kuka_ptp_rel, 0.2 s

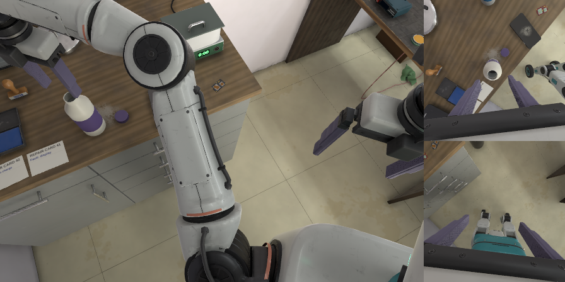R joints 128 5 -84 93 -52 95 -88, 301 53 291, 0 0 -100, 0 -100 0, 128. L joints 123 29 87 60 58 93 90, 286 705 224, -1 -1 -100, 0 -100 1, 70. Torso joints 392. Camera 50 269 765, 38 10 -92, 32 -95 3

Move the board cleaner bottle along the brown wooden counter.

R: PTP_REL {A1 0.00, A2 -0.14, A3 -0.03, A4 -0.16, A5 -0.01, A6 0.03, A7 -0.03}
L: PTP_REL {A1 -0.31, A2 0.94, A3 0.33, A4 -1.57, A5 0.21, A6 0.10, A7 0.71}
